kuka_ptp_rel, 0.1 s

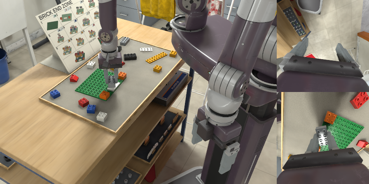R joints 36 36 50 93 7 3 70, 300 -362 72, -1 1 -100, 92 -40 -1, 30. L joints 17 8 27 125 0 20 -17, 317 265 259, 0 0 -100, 0 100 0, 94. Torso joints 894. Base. Camera 713 592 832, -39 -68 -62, -87 49 1

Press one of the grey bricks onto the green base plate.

R: PTP_REL {A1 2.64, A2 4.27, A3 -5.58, A4 -1.17, A5 -2.06, A6 2.56, A7 5.26}
R: GRIP(21.0)
L: PTP_REL {A1 -0.10, A2 -0.17, A3 0.63, A4 -0.44, A5 -0.06, A6 -0.01, A7 0.16}
SET_torso({t1 0.9})
